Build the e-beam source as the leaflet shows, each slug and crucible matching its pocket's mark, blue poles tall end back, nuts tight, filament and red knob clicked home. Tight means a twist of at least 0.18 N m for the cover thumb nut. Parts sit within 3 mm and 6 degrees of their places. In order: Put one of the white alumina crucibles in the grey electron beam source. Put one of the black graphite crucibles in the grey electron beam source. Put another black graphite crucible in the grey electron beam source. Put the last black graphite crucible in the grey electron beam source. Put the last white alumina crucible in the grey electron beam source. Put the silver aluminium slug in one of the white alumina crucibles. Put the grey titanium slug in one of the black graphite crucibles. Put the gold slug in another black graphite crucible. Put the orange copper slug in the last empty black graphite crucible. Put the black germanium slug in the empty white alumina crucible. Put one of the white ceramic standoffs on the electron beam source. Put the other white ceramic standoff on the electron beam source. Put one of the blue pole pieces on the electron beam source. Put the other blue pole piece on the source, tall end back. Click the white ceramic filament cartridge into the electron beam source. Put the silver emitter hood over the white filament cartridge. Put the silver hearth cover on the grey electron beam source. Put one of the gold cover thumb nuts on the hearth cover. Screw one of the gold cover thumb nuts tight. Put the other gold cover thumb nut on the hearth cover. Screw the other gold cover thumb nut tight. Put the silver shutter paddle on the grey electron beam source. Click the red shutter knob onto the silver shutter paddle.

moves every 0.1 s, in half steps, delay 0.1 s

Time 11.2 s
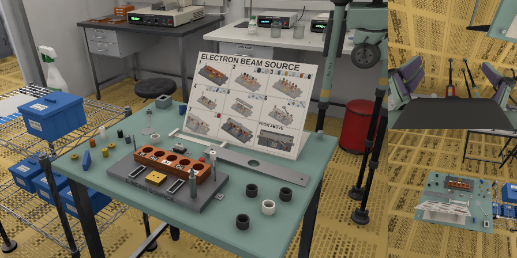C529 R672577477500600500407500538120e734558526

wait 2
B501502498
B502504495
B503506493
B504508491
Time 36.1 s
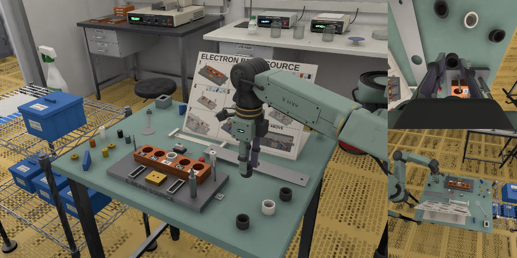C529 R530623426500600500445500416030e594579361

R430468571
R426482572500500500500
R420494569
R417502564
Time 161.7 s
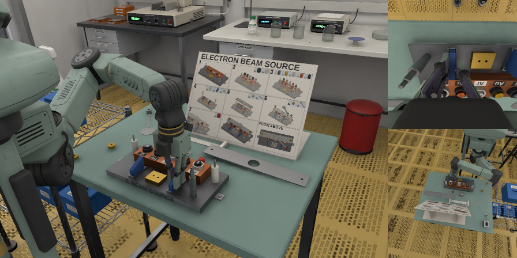C529 R484636426500600500416500554012e421575491

hold
hold
R500502502500500500510
hold
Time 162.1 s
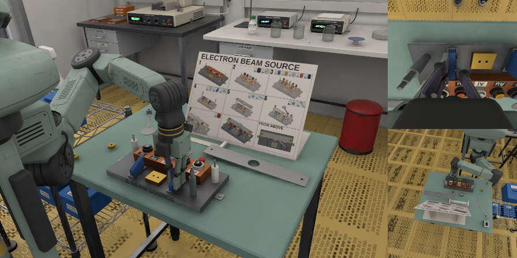C529 R484636426500600500416500554012e421575491

hold
hold
R500486498500502500500
R500462500500506500500
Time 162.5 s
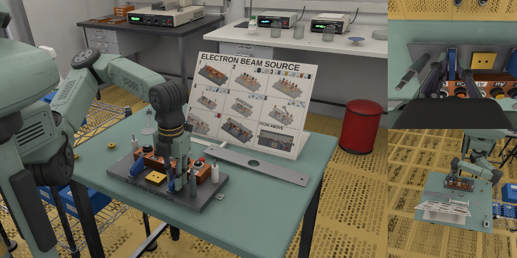C529 R484636426500600500416500554022e421575492

R501442508500516500500
R500436520500530500500
R501444539500544500506e486518508
R501458559500554500500e481540515
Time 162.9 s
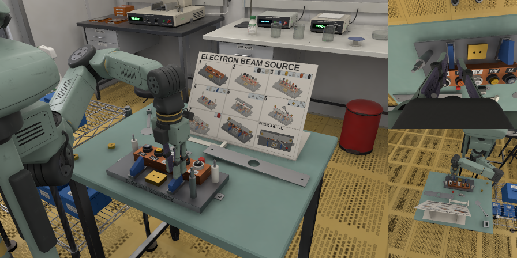C529 R484625428500600500423500564022e419573491

R502478578500562500500e461528511
R502496588502570500500e446508504
R501506594502576500500e441500501
R501516592502578500500e447504500
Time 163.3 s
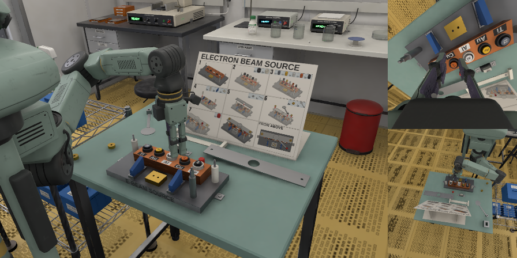C529 R484619444500600500460500591028e411579493

R501522594502580500500e451504499
R501524592500578500500e459510501
R502528590500572500500e464506499
R502536590502568498500e471516501
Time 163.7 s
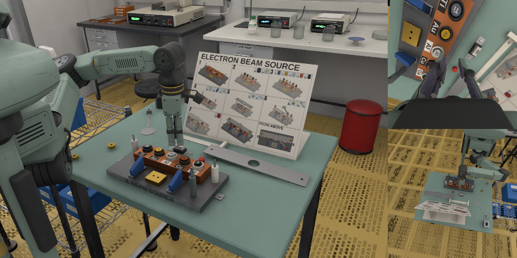C529 R484623463500600499516501599028e401580493

R499540573502556498500
R500542547502540500500
R500534522502522500500
R501516506
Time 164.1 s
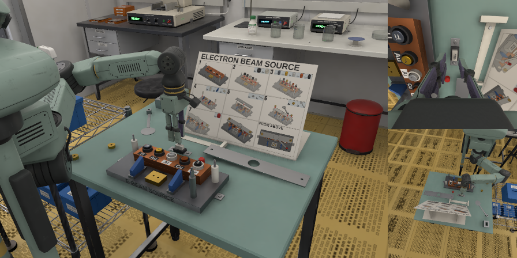C529 R484632479500600499554501584028e396586494

hold
hold
R502500500500502500500
hold
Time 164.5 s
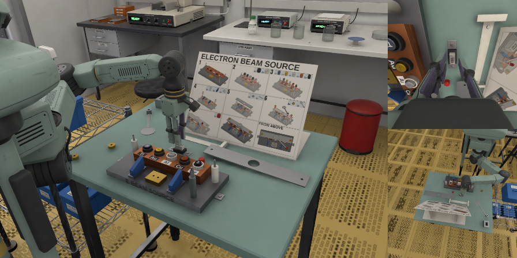C529 R484634480500600500557500582028e396587495

R500500500500500500500
hold
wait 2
R500516498500496500500
R500530498500492500500
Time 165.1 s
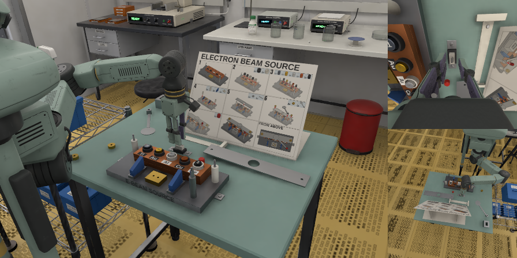C529 R484634480500600500558500582028e396587495

R500532500
R500526500
hold
R500504500
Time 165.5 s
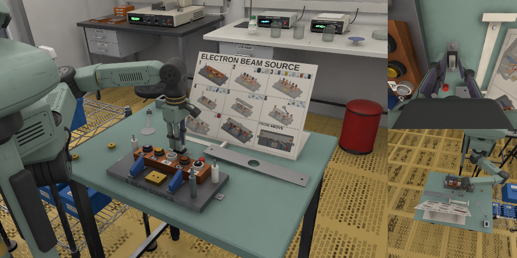C529 R484640479500600500555500584028e396590495

hold
R500500500500500500480
hold
hold
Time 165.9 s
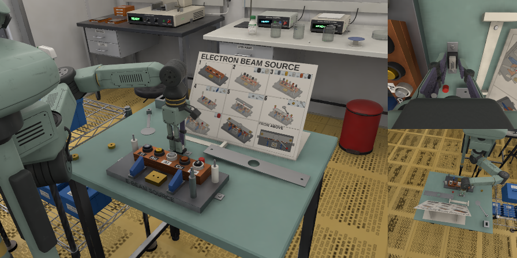C529 R484640479500600500555500584025e396590495

hold
hold
hold
hold
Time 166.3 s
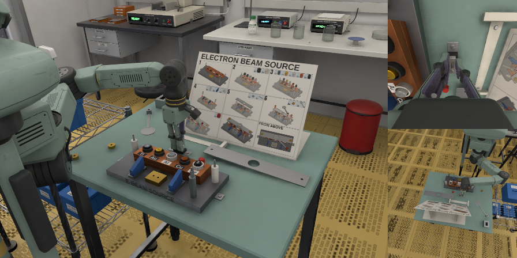C529 R484640479500600500555500584013e396590495

hold
R500486500
R498458498
R496436489
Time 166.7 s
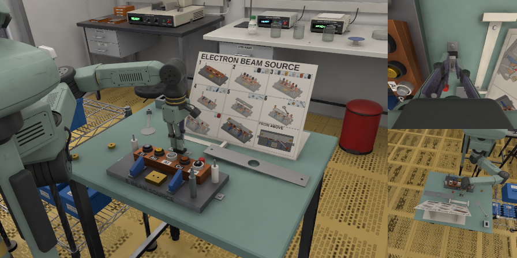C529 R484638479500600500555500584013e396589495

R490426476
R484432454
R478446433
R472464418
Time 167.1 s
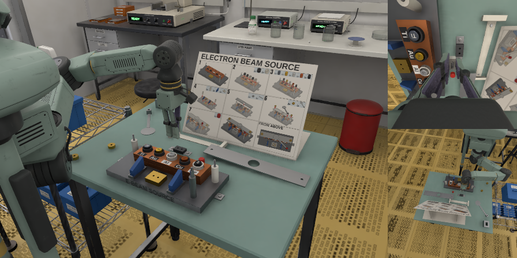C529 R481622470500600501555499584013e396580493

R468482409
R465496404
R465506400
R468518407
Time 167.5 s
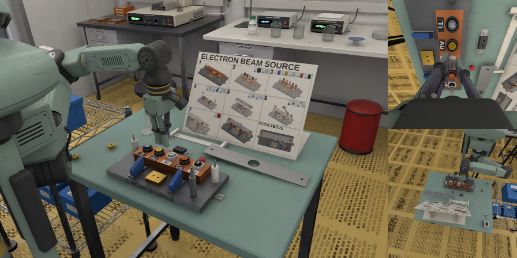C529 R475620452500600501555499584013e395575491

R470534417
R477544437
R486548463
R495538483
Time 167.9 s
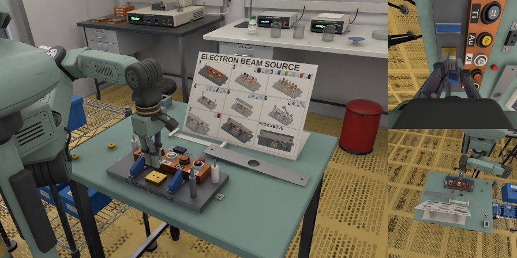C529 R469629436500600501555500584013e398574491

R499518494
hold
hold
hold
hold
